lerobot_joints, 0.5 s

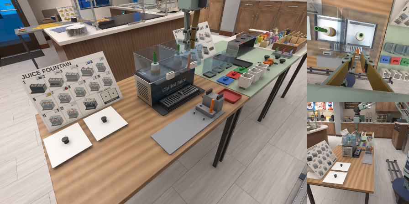R joints 37 37 76 0 66 -13, 730 -535 296, 0 0 -100, -42 -91 0, 22. Torso joints 23. Base. Camera 518 269 558, 39 -69 -61, -89 -45 -6
{"j1.pos": 37.3, "j2.pos": 37.5, "j3.pos": 75.9, "j4.pos": 0.0, "j5.pos": 66.4, "j6.pos": -12.6, "grip.pos": 12, "t1.pos": 23.1, "forward.pos": 0.0, "left.pos": 0.0, "turn_left.pos": 0.0}

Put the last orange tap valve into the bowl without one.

{"j1.pos": 36.7, "j2.pos": 31.1, "j3.pos": 84.9, "j4.pos": -0.2, "j5.pos": 63.9, "j6.pos": -25.2, "grip.pos": 12, "t1.pos": 23.1, "forward.pos": 0.0, "left.pos": 0.0, "turn_left.pos": 0.0}
